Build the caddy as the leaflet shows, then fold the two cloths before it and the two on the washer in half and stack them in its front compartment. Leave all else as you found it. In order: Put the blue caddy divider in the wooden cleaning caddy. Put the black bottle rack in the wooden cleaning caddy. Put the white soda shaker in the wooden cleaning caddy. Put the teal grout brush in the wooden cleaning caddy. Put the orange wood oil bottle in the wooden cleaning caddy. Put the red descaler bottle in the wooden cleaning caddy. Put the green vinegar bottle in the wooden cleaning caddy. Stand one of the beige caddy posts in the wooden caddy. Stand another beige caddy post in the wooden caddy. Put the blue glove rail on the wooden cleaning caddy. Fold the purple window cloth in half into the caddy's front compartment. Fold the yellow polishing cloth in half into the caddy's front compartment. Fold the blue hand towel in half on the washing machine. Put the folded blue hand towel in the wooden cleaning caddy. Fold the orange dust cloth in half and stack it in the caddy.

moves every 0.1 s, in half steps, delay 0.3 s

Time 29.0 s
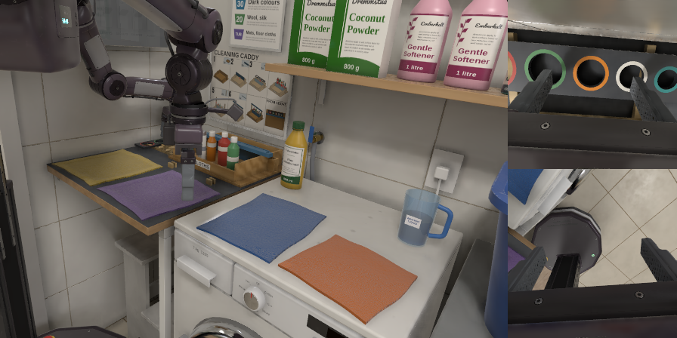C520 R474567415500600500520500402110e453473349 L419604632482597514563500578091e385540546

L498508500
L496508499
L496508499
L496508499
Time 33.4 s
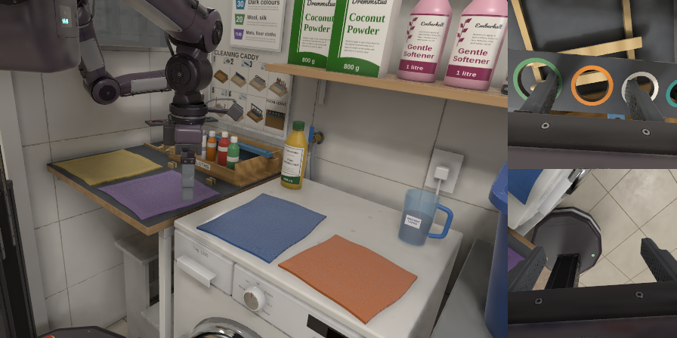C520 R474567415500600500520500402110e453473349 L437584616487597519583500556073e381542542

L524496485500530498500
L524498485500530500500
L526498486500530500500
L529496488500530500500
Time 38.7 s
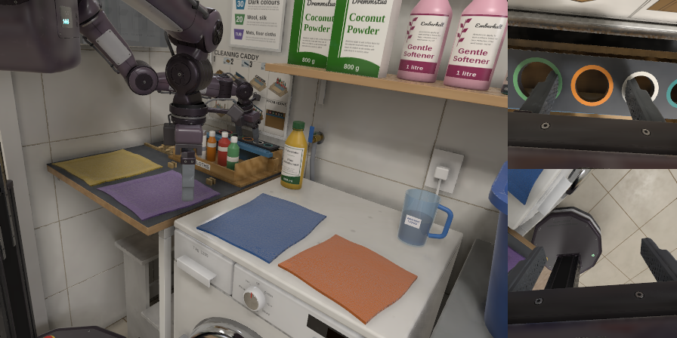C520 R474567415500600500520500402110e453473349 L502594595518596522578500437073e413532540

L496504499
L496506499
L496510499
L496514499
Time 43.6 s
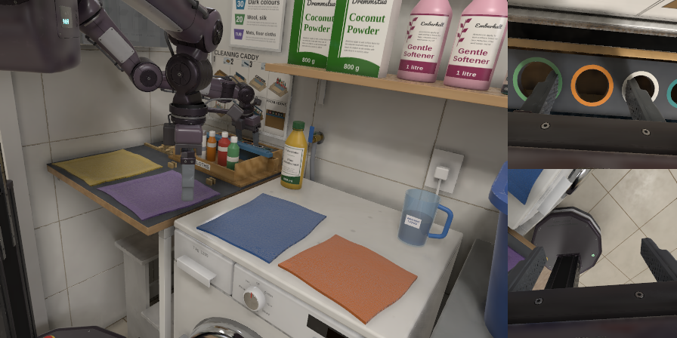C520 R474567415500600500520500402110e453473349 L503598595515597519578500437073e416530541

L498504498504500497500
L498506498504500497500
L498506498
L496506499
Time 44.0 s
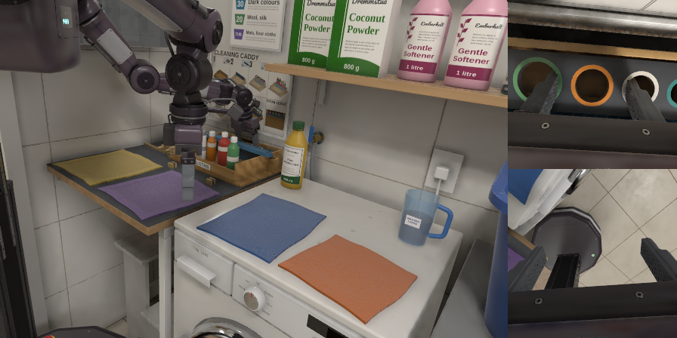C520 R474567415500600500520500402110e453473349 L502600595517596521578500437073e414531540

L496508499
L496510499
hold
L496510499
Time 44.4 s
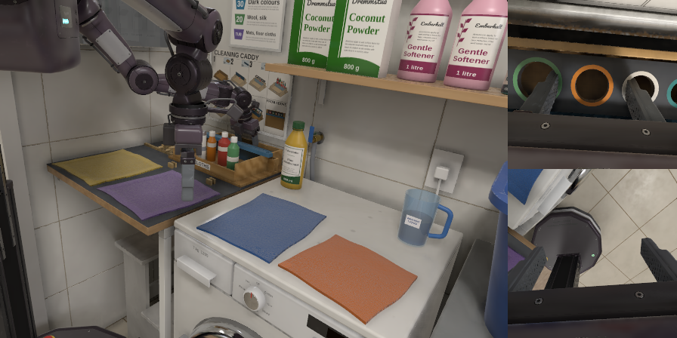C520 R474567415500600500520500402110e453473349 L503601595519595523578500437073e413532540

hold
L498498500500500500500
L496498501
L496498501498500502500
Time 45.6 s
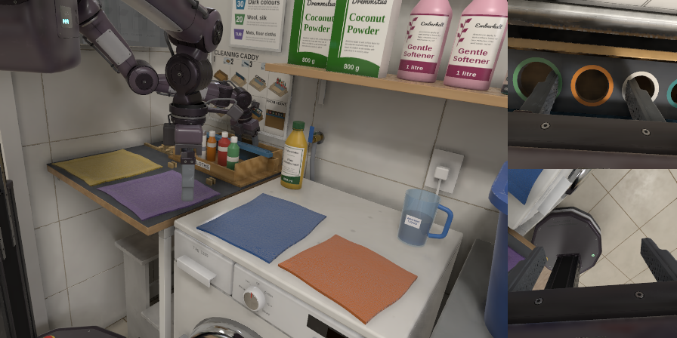C520 R474567415500600500520500402110e453473349 L503601595519595523578500437073e413532540

hold
hold
hold
L498484498
L496470497
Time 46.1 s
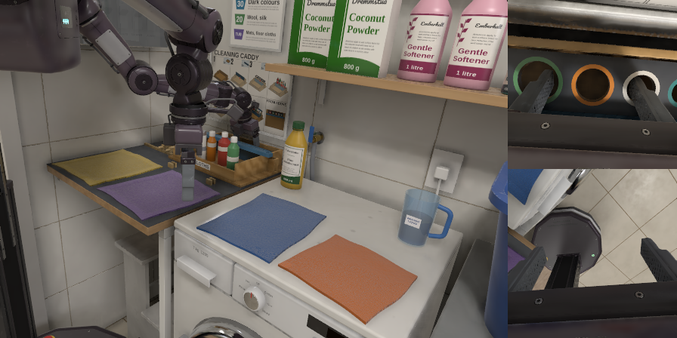C520 R474567415500600500520500402110e453473349 L502601595519595523578500437088e413532540

L493456493
L491444491500502500497
L482430488502502498500
L474424485502500498500
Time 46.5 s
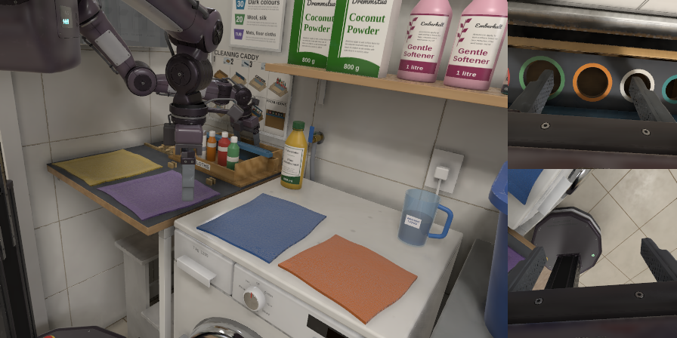C520 R474567415500600500520500402110e453473349 L502596594519595523578500437088e411534539

L467424482502500498497
L463428479504500497500
L451444468504500497497
L442460457
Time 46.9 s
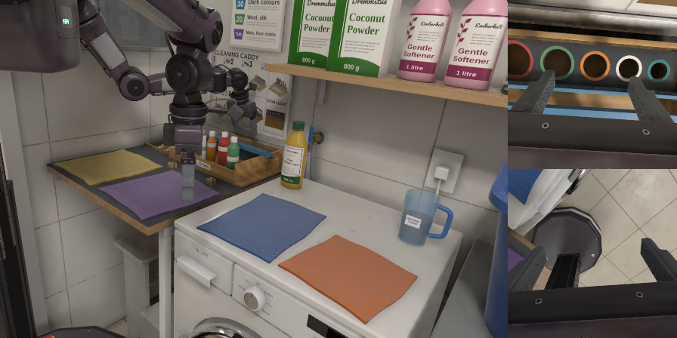C520 R474567415500600500520500402110e453473349 L498581592520595524577500437082e407537537

L437478450502500500497
L434490446
L434496444502500500497
L434496446
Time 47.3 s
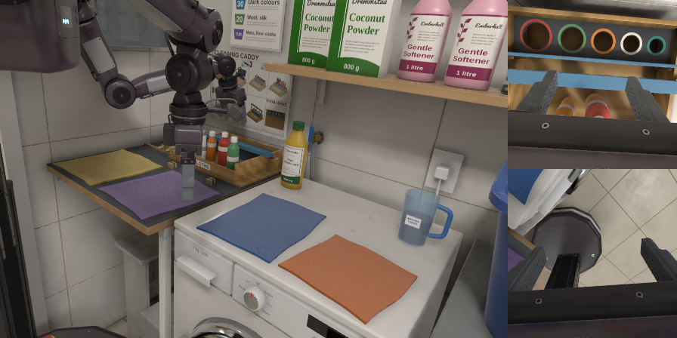C520 R474567415500600500520500402110e453473349 L487570584522594527577500437076e398543532

L432496444500500500497
L434498446500500498500
L437510450500500498497
L444524457
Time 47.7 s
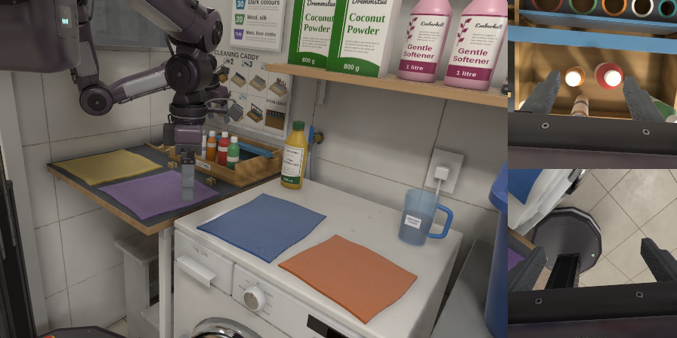C520 R474567415500600500520500402110e453473349 L473569572523593528577500436070e383548525

L468546474500500500497
L491562493
L503560506500500502497
L508548511
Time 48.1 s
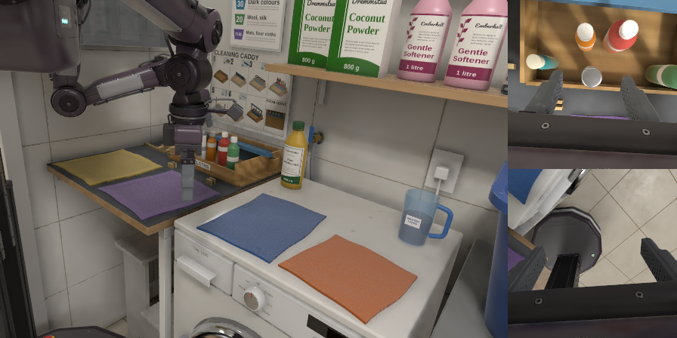C520 R474567415500600500520500402110e453473349 L460573562524593528577499436064e366549519

L506532511500500500497
L501520506
L498508502500500498497
hold
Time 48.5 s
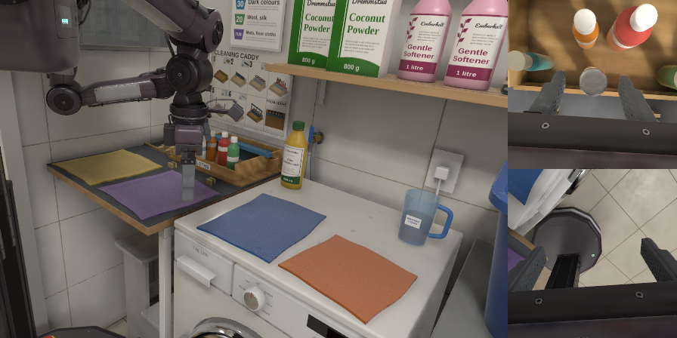C520 R474567415500600500520500402110e453473349 L461585563523593528577500437058e362548521

L500498500500500500497
hold
L498500500500500500497
hold
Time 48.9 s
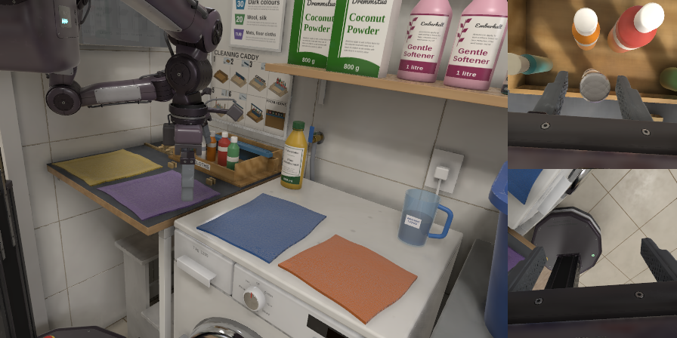C520 R474567415500600500520500402110e453473349 L461587563524593528577500437052e362548521

L498498500500500500497
L498498500
L498498500500500500497
hold
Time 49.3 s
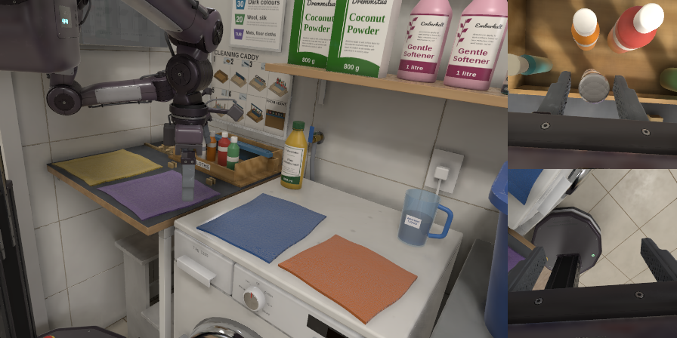C520 R474567415500600500520500402110e453473349 L461587564523593528577500437046e363548521

L498500500500500500497
hold
L498498500500500500497
hold
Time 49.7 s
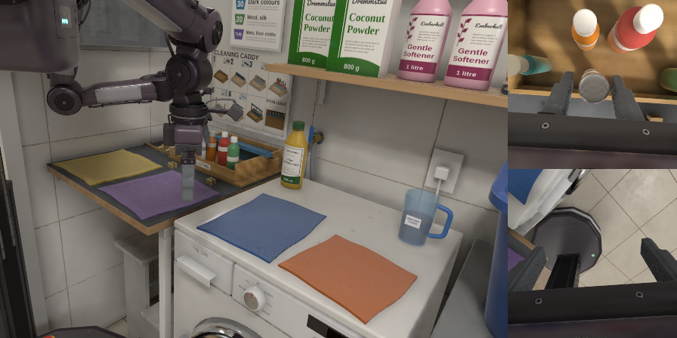C520 R474567415500600500520500402110e453473349 L461587564523593528577500437040e363548521

L498498500500500498497
hold
L498500498500500500497
hold
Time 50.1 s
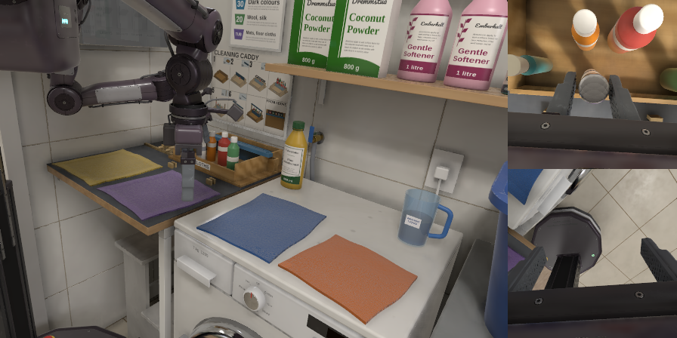C520 R474567415500600500520500402110e453473349 L461587564523593528577500437034e363548521

L498498500500500500497
hold
L498498500500500500497
hold
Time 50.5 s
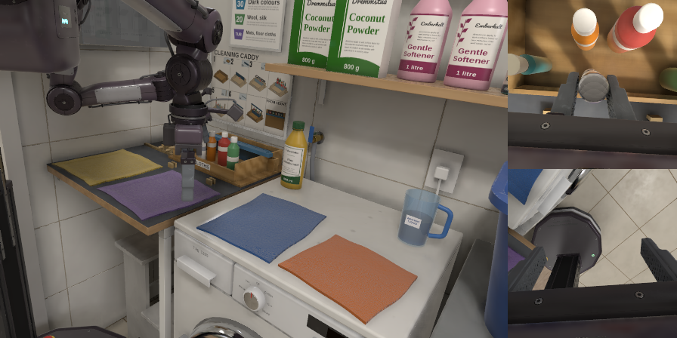C520 R474567415500600500520500402110e453473349 L461587563523593528577500437029e363548521

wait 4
L498500500
L498500502
hold
hold
L498498500
L498488500
L498474500
L496460499
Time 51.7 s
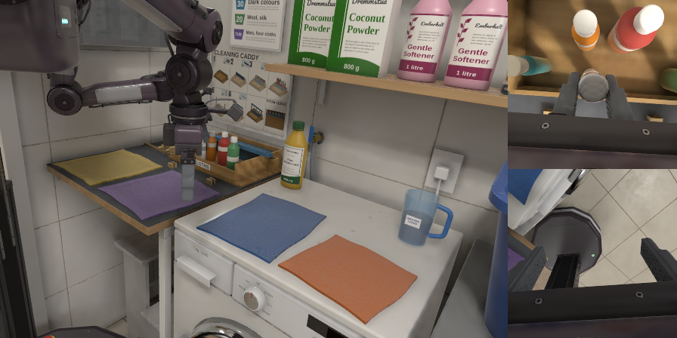C520 R474567415500600500520500402110e453473349 L461587564523593528577500437028e363548521

L498448498
L498436498
L500430498
L513432492
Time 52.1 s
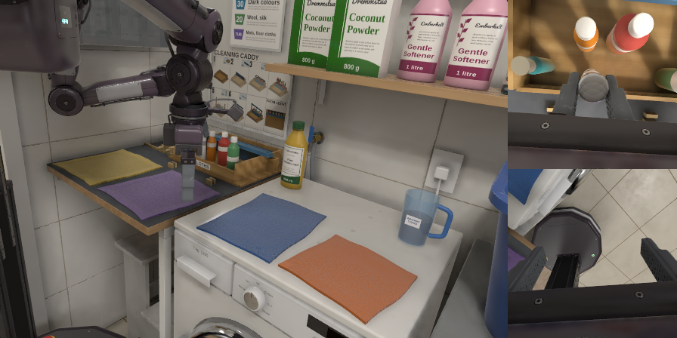C520 R474567415500600500520500402110e453473349 L461579564523593528577500437028e365549520

L528442484
L545464474
L558486468
L565496469
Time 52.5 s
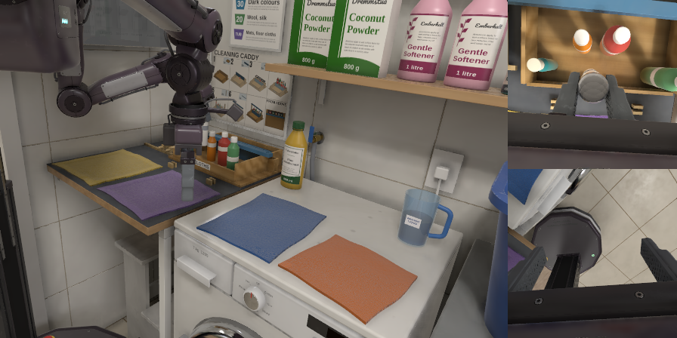C520 R474567415500600500520500402110e453473349 L464566562523593528577500437028e370549520

L567498475
L566498495
L565498516
L557498535
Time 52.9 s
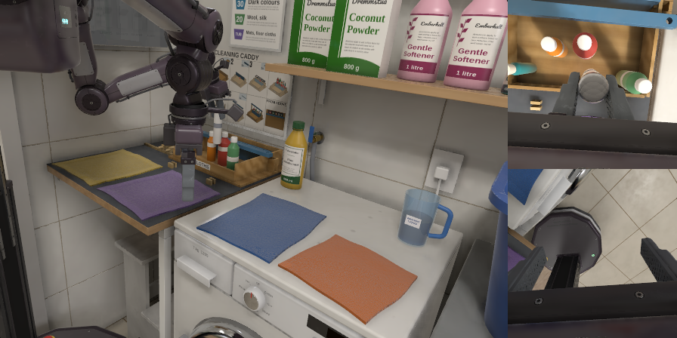C520 R474567415500600500520500402110e453473349 L477563556523593529578500437028e381548527

L551496548
L548496556
L544496559
L542498559
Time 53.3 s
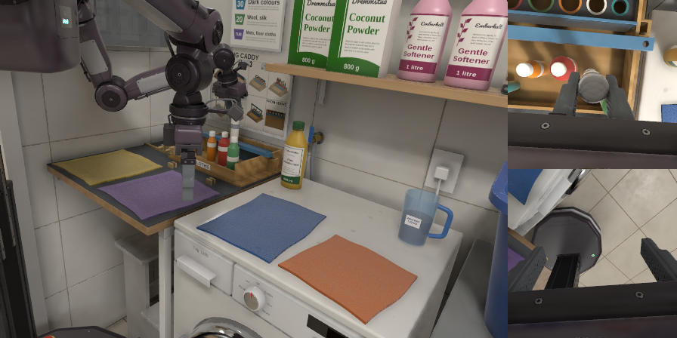C520 R474567415500600500520500402110e453473349 L493563562523593528578500437028e397544531

L544498559
L544496559
L542498557
L535508548
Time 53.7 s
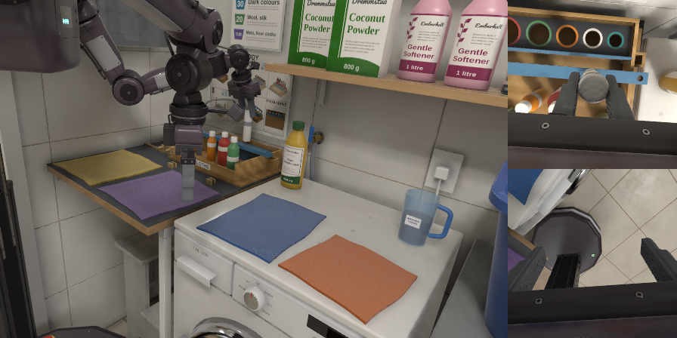C520 R474567415500600500520500402110e453473349 L502563573523593528577500437028e405540533

L525520537
L513530521
L501536506
L496530499
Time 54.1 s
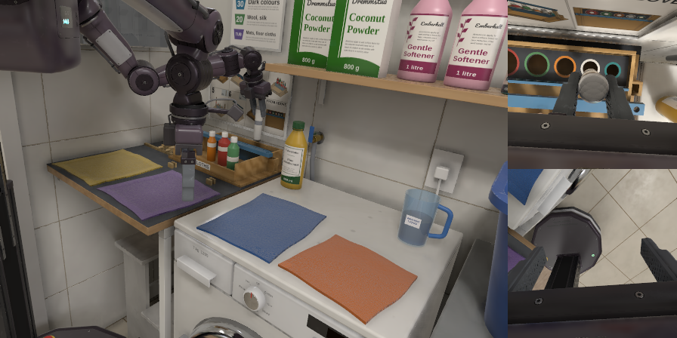C520 R474567415500600500520500402110e453473349 L512565585523593528578500437028e415532538

L496520497
hold
L498500498
hold
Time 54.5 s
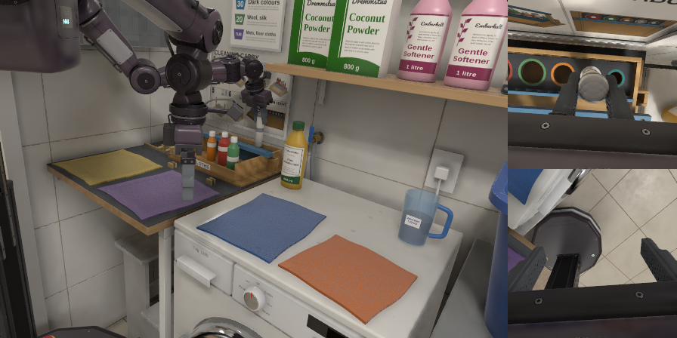C520 R474567415500600500520500402110e453473349 L513572587523593528577500437028e416531539

hold
L498498500
L498502500
L498506500
L498508500
L498508498
